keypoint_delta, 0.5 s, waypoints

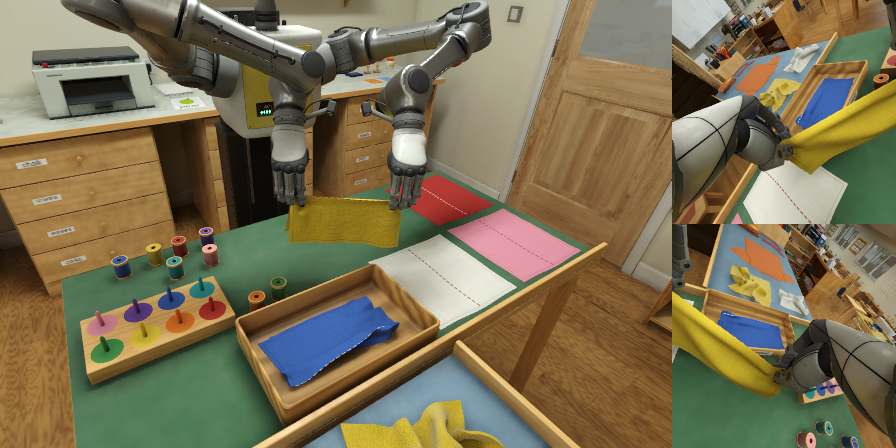R -68 396 699, 0 100 1, 1 1 -100, 0, tips 17 43 134, 27 55 136, 6 51 135, -11 51 131. L 140 396 699, -1 100 0, -1 0 100, 0, tips 18 -48 131, 25 -62 134, 6 -54 136, -11 -53 132. Base. Camera 1360, 2 55 84, 100 -4 0

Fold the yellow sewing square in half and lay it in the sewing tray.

R482501438497501498505500499t506542477i491474487m499488493r500500500 L480501477497500500504500501t504469483i497518493m500515492r500501500 B500500500
